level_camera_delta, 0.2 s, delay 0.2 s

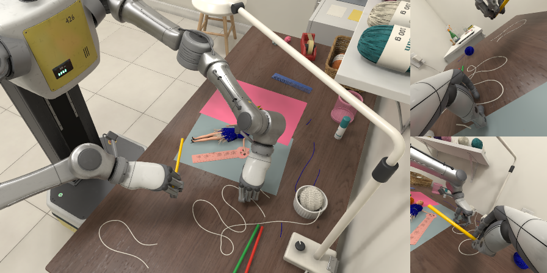R -85 705 438, 37 91 19, 92 -33 -23, 3, tips 17 41 134, 24 60 135, 6 60 135, -11 56 132. L 126 829 485, -2 100 -5, 33 5 94, 9, tips 17 -33 122, 18 -69 124, 7 -47 80, -11 -44 71. Camera 833, 0 76 65, 100 0 0

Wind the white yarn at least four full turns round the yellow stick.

R500500500500500500497t496514495i499492497m500494498 L500505501500500500493t501496501i500505500m500500500r500500499
